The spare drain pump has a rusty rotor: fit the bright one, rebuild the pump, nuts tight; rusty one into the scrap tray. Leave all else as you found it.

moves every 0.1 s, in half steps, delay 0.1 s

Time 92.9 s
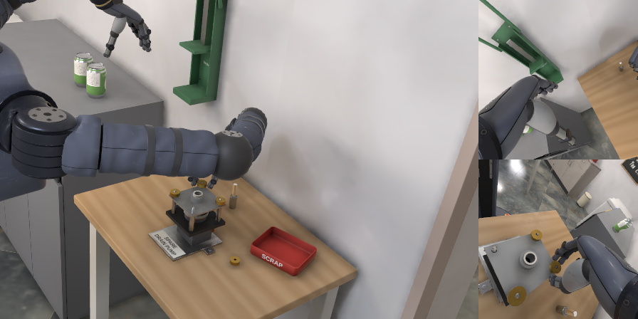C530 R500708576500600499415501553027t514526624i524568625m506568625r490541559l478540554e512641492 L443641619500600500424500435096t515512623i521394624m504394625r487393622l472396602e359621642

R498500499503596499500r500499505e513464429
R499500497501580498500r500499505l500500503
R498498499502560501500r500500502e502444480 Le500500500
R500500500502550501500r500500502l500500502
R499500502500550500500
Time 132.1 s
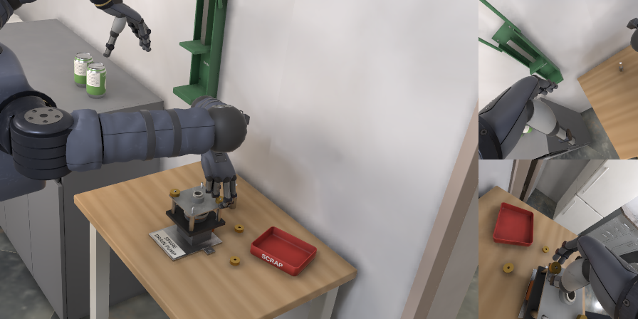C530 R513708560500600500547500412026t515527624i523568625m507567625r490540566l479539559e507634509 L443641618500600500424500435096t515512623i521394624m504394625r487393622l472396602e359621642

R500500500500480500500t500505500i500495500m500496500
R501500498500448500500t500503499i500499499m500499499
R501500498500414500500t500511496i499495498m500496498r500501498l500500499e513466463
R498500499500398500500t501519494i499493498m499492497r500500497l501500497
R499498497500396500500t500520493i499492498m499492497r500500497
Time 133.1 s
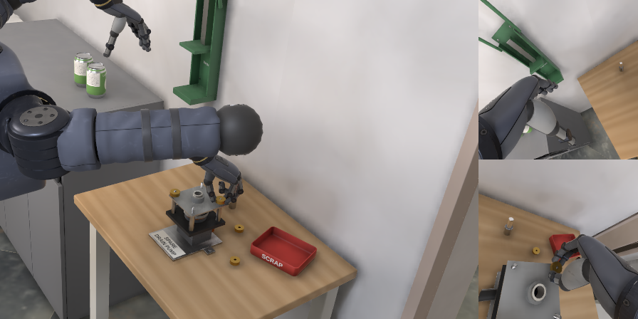C530 R512708560499600499592501539016t517532624i523562625m505563625r490540560l479539555e514623480 L443641619500600500424500435096t515512623i521394624m504394625r487393622l472396602e359621642

R502498497503396499500
R502500497500406500500r500501498l500501498
R501500498500418500500
R503500499502430501500e491446513
R503498499502450501500t499518494m500490496r499501499l500501499
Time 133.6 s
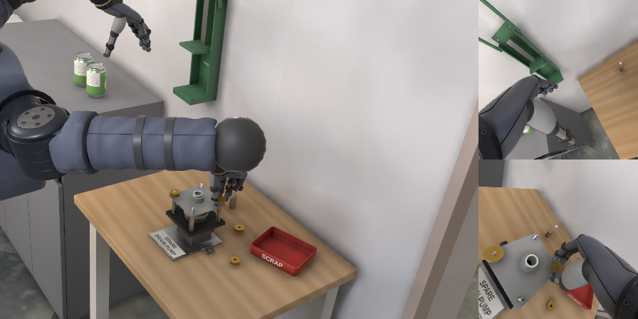C530 R512709560500600499535501594016t516532624i523562625m505564625r491541557l479540552e513619469 L443641619500600500424500435096t515512623i521394624m504394625r487393622l472396602e359621642

R504498501502466501500t499516495i499493498m501491497e490454532
R504498501500472500500t499518494i499492498m500490496r499501499l500501499e496484517
R503498502501474498500t498516495i499493498m500492497r500501499
R503500502501474498500t499519493m500491496r500502499
R504498501500472500500t499520493
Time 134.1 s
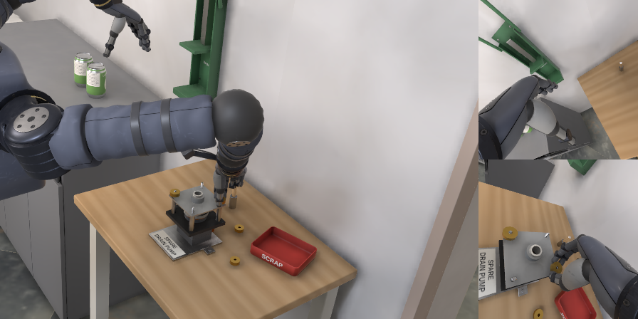C530 R512709560500600499500501600017t516531624i524561625m506563625r490542556l478541551e512612473 L443641619500600500424500435096t515512623i521394624m504394625r487393622l472396602e359621642

R504498501500470500500i499493498e508564467
R503500502500458500500e507578476
R503500502500440500500e506590487
R504498501502426501500e503582509 Le500500500
R503500502500414500500
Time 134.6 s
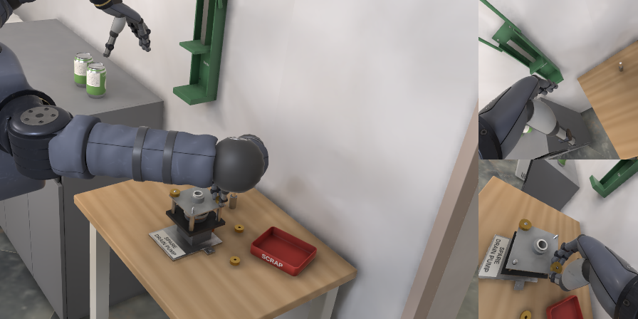C530 R512709559500600499457501590016t516531624i524561625m507564624r490543556l478541551e514635467 L443641618500600500424500435096t515512623i521394624m504394625r487393622l472396602e359621642

R503500502500402500500
R502500504500396500500
R502500504500394500500e493512602
R501500503500394500500
R499500504498394499500e481500606
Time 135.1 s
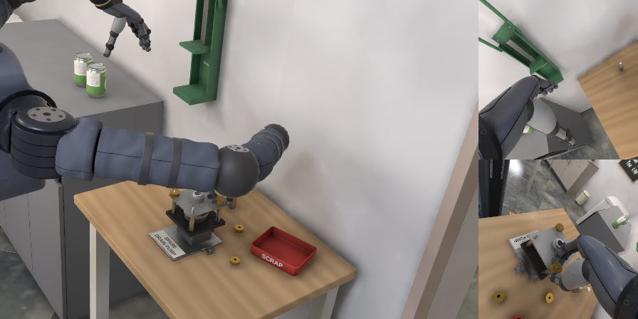C530 R513708559500600501402500519017t516531624i524562625m507564624r490543556l478541551e513641490 L443641618500600500424500435096t515512623i521394624m504394625r487393622l472396602e359621642

R498500503498394499500e476492598
R498500503498394499500
R498500503497394498500e473488574
R496500502497394498500
R496500502498394499500e484482537
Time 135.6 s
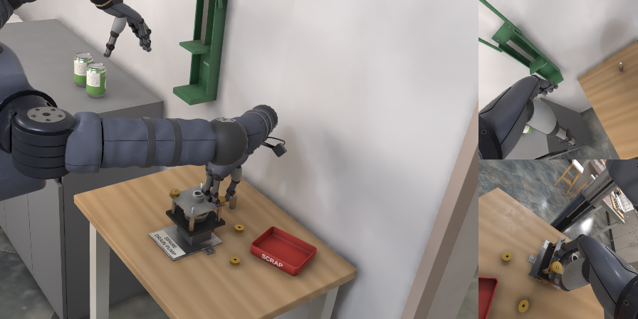C530 R513708560500600501430501428017t516531624i524562625m507564624r490543556l478541551e507638510 L443641618500600500424500435096t515512623i521394624m504394625r487393622l472396602e359621642

R497500501497398501500
R496500499498434499500
R496500499498474499500
hold
hold
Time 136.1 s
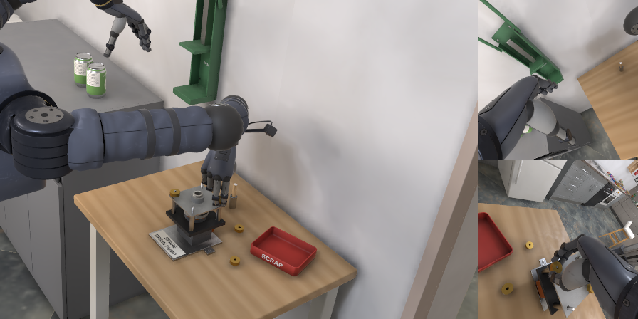C530 R513708560500600501482501402017t516531624i524562625m507564624r490543556l478541551e506635513 L443641619500600500424500435096t515512623i521394624m504394625r487393622l472396602e359621642

R496500499498512499500t498515495i499494498m499493498
R496498499498528499500t499506498i499498499m500497499
R496498499500560500500t500499500i500501500m500501500
R496500499500588500500t501498500i500502500m500502500e507518486
R497500498500602500500t500497500i500503500m500503500
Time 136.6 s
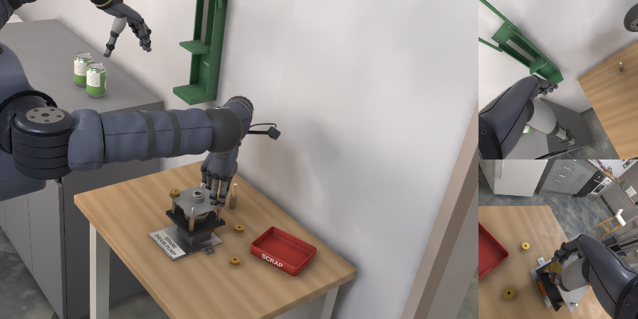C530 R513708560500600501460500408019t516530624i524563625m507565625r490543556l478541551e506637512 L443641619500600500424500435096t515512623i521394624m504394625r487393622l472396602e359621642

R498500499500606500500t500498500
R502500497499606502500t500498500m500500499e523508435
R502500497499604502500i500501500
R502500497500604500500t501500500m500499500
R501500496500604500500t500499500i500501500r500499501l500500501e520498397
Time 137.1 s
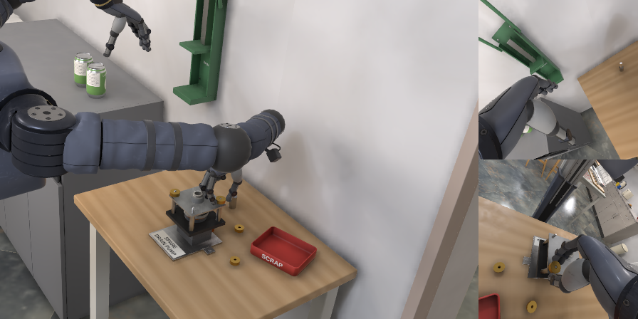C530 R512708560500600500400500491025t515527624i524566625m507567624r490543556l478541551e512641493 L443641619500600500424500435096t515512623i521394624m504394625r487393622l472396602e359621642

R499498497500604500500i500501500m500501501r500498504l500499503
R499498497500604500500i500502500r500499503l501497504e509486399
R501500498501606498500r500498506l501498505
R501498498503602499500r500499504l501499503e500468420
R498498499503584499500r500500504
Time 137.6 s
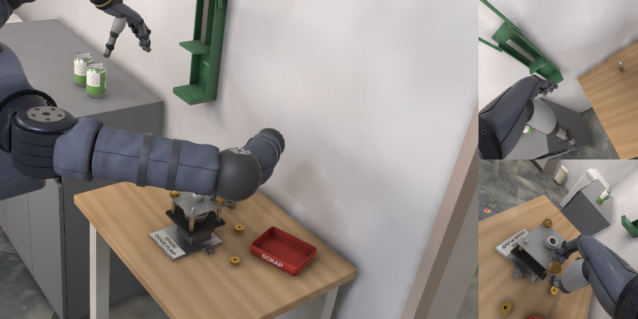C530 R513708560500600499438501579027t516526624i524568625m507568625r490541561l479539556e514636468 L443641619500600500424500435096t515512623i521394624m504394625r487393622l472396602e359621642

R498498499501566498500r500500502l500500502e497460469
R499498502500560500500r500500502e497448491
R497500501502556501500r500500502
R498502499500548500500r500500502l501500502e496450512
R499496502500544500500
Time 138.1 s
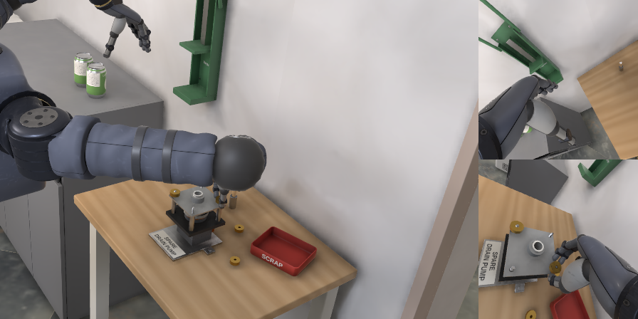C530 R513709560500600500490500599027t516526624i524568625m507568625r490541565l478539558e514626465 L443642619500600500424500435096t515512623i521394624m504394625r487393622l472396602e359621642

R498500499499544502500
R498502499500544500500m499501500
R500500500500554500500
R500500500500568500500e504534505
R502500501501580498500
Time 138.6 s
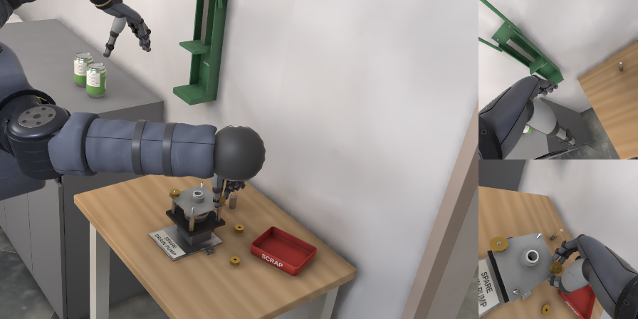C530 R512708560500600499533501594028t516526624i524568625m506568625r490541566l479539560e514624465 L443641619500600500424500435096t515512623i521394624m504394625r487393622l472396602e359621642

R501498503501590498500e506522548
R501498503500600500500
R501500503500604500500e500514588
R500504500500606500500
R500502500500606500500e490522592
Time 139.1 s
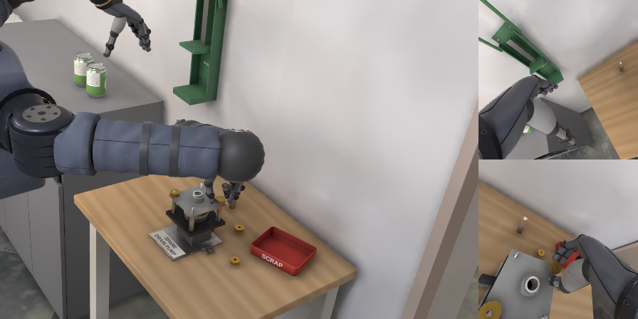C530 R513708560500600501596500527028t516526624i524568625m506568625r490541566l479539560e514631484 L443641619500600500424500435096t515512623i521394624m504394625r487393622l472396602e359621642

R498500499497604501500
R498500499497604501500
R497502501499606502500e479526573
R497502501499604502500e477492572
R500500500499596502500e478464563
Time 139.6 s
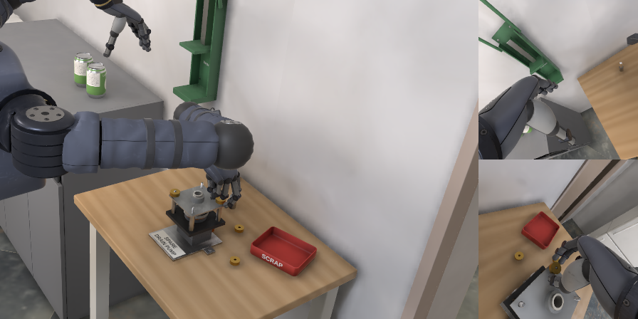C530 R512708560500600500575500434028t516526624i524568625m506568625r490541566l479539560e509636504 L443641619500600500424500435096t515512623i521394624m504394625r487393622l472396602e359621642

R500498500500560500500
R500498500500522500500
hold
hold
R500498500500496500500t499503500i500497500m500496500
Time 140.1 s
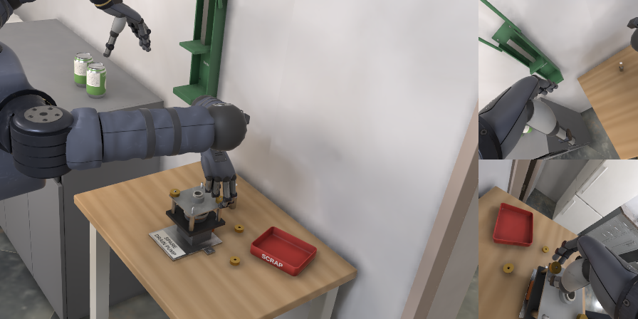C530 R513708560500600500545500411028t516526624i524568625m506568625r490541566l479539560e507633509 L443641619500600500424500435096t515512623i521394624m504394625r487393622l472396602e359621642

R499498502500494500500t499504500i500496500
R499498502500490500500t500504500m500495500e501490498
R500498500500480500500t500504500i499496500m500496500e502486494
R501500498500446500500t500503499i499500500m500499499
R501500498500414500500t501510497i499496499m500496498r500500498l500501498e513470463
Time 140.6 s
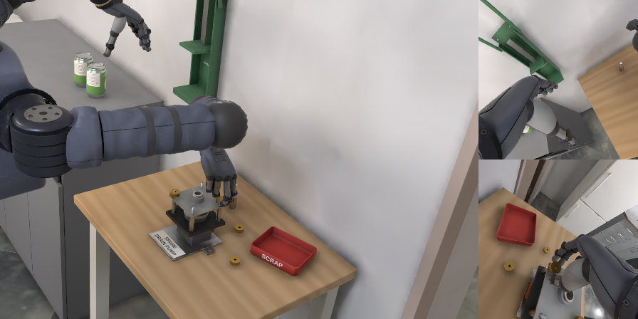C530 R512708560500600500554500416021t515529624i524565625m506564626r490541566l479539560e507632508 L443641619500600500424500435096t515512623i521394624m504394625r487393622l472396602e359621642

R501498498500398500500t501518494i499492497m500493496r500500497l500500497
R501498498500396500500t501520494i499491497m500492497
R501498498500396500500i499491497m500491497r500500497l501500497e517472429
R501498498502396501500t501519494r500500497e513472424
R502498501502396501500m500492497l501501498
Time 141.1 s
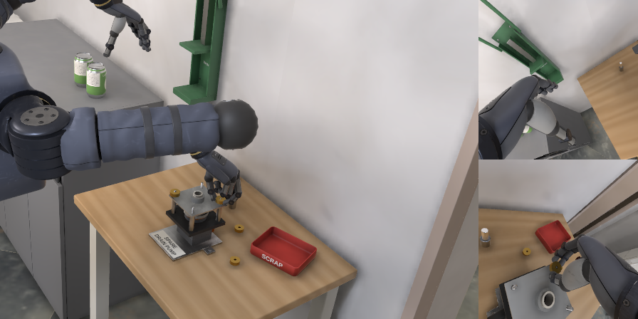C530 R512708560500600499600500491017t516531624i524563625m506562624r490541563l479539556e512624494 L443641619500600500424500435096t515512623i521394624m504394625r487393622l472396602e359621642

R500498500503396499500t500519494r500500497l500500498e510502400
R500498500503396499500
R502498501500398500500r500501497l500500498
R502500501500408500500
R500500500502418501500e491458484
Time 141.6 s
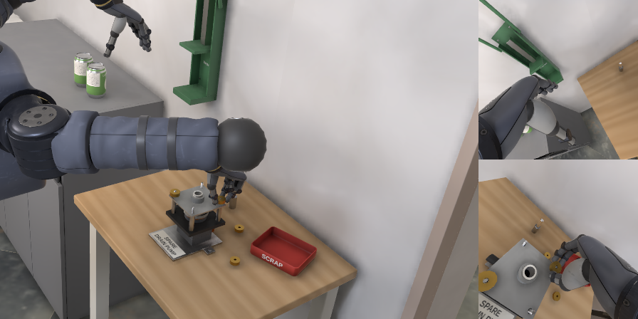C530 R512708560500600499555501583017t516531624i524563625m506563625r490541558l479540553e514621469 L443641618500600500424500435096t515512623i521394624m504394625r487393622l472396602e359621642

R499500502502430501500r499501498l500501499
R499498502502450501500
R501498503500466500500e491460530
R501498503501472498500t500518494r500501499l500501499e499492509
R501498503501472498500
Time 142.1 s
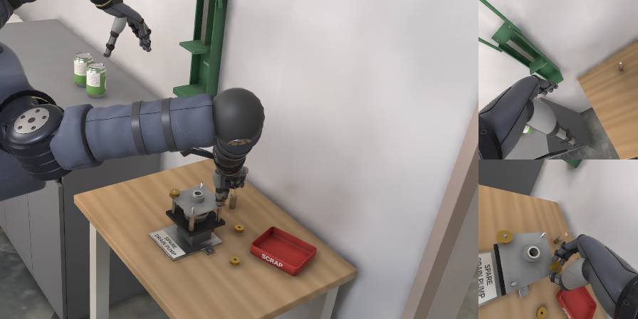C530 R512708560500600499508501600017t516531624i524563625m506563625r490542556l478541551e511609474 L443641619500600500424500435096t515512623i521394624m504394625r487393622l472396602e359621642

R501500503500472500500
R501498503500472500500
R501498503500470500500e508566467
R501500503500456500500e507582476
R501498503500438500500t499519493e506590487
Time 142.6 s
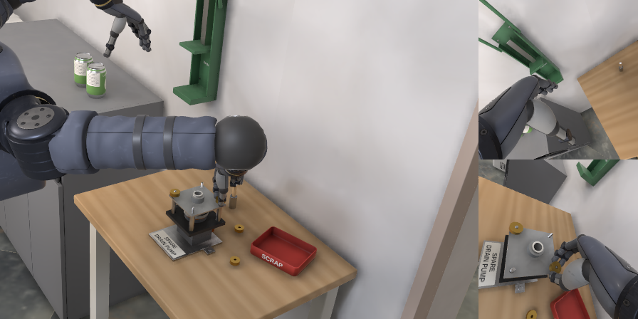C530 R512708560500600499484501599017t516531624i524563624m506562624r490543556l478541551e513621468 L443641618500600500424500435096t515512623i521394624m504394625r487393622l472396602e359621642

R502498501502426501500e503586509 Le500496500
R502500501500414500500
R502500501500402500500
R499500502499396502500
R499500502499394502500
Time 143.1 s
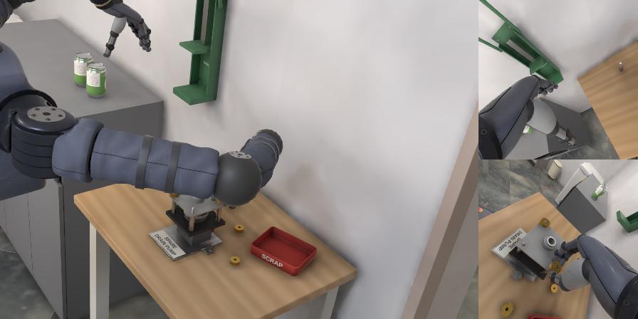C530 R513708560500600500416500555017t516532624i524563625m506563625r490543556l478541551e514641479 L443641618500600500424500435096t515512623i521394624m504394625r487393622l472396602e359621642

R499500502498394499500e486504605
R497500501498394499500t498518494e482490604
R497498501498392499500
R497494501498392499500e475488585
R498494499497394498500
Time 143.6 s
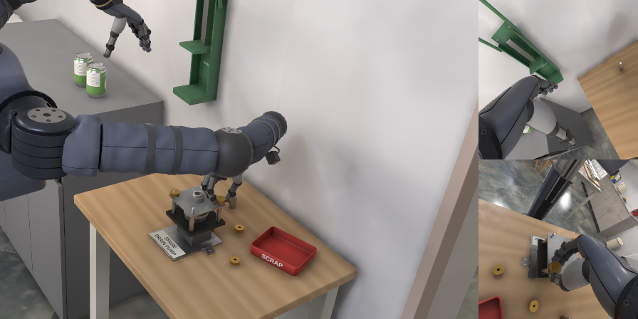C530 R513708560500600502409501459017t516531624i524563625m506562625r490543556l478541551e509640504 L443641619500600500424500435096t515512623i521394624m504394625r487393622l472396602e359621642

R498494499497394498500
R498492499497394498500e484476537
R498492499497398498500e491478520
R498492499498434499500
R498498499498476499500
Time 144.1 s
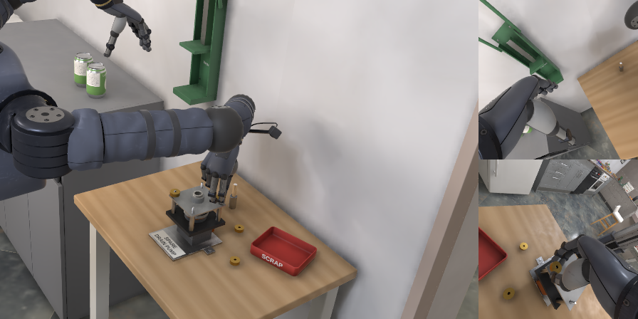C530 R513707560500600501473501404017t514532624i524563624m506563625r490543556l478541551e506636512 L443641619500600500424500435096t515512623i521394624m504394625r487393622l472396602e359621642

hold
hold
hold
hold
R501486498
